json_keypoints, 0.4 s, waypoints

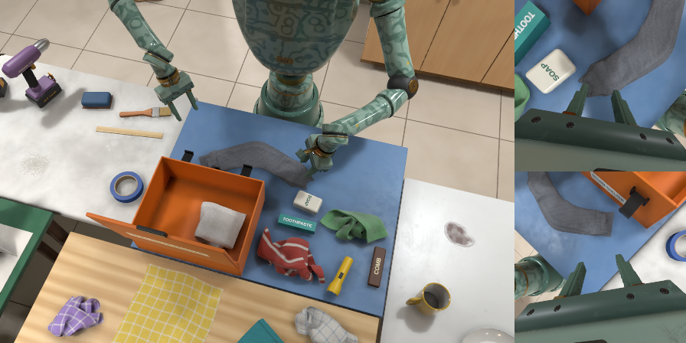R 394 -270 165, 21 34 -92, 80 -60 -4, 55. L 452 149 75, 7 -31 -95, -89 -45 8, 43. Base. Camera 1177 200 1368, -46 -14 -88, -25 97 -2
{"right": {"points": [368.9, -311.0, 274.7, 363.7, -247.3, 166.4, 423.9, -292.3, 163.2]}, "left": {"points": [443.5, 185.9, 189.1, 423.8, 134.7, 77.8, 479.6, 162.9, 72.7]}, "base": [0.0, 0.0, 0.000]}

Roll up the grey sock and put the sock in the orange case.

{"right": {"points": [353.7, -348.4, 287.6, 345.6, -277.9, 183.8, 411.4, -314.4, 181.2]}, "left": {"points": [448.8, 202.1, 182.0, 422.0, 147.3, 74.0, 483.2, 160.5, 70.3]}, "base": [-0.1, -0.1, 0.000]}
